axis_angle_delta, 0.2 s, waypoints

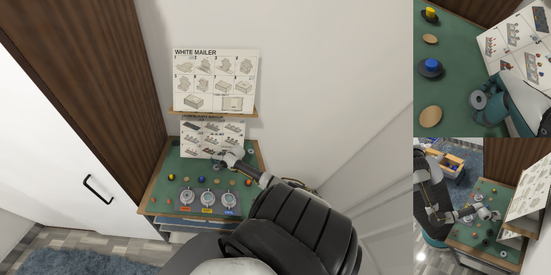R 394 -466 32, 0 1 -100, 100 4 0, 32, tips 15 14 124, 15 79 126, 6 43 74, -10 40 66, -21 40 59. Base. Head -43 42. Camera 52 -63 754, 54 -50 -67, -68 -73 0

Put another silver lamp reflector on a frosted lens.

position: 0.0 0.0 -0.4; rotation: -0.61 -0.79 0.06 0.1; gripper: 3.4; thumb: 0.0 -0.2 0.0; index: 0.0 0.2 0.0; middle: 0.0 0.0 0.0; ring: 0.0 0.0 0.0; little: 0.0 0.0 -0.1
base: 0.0 0.0 0.0
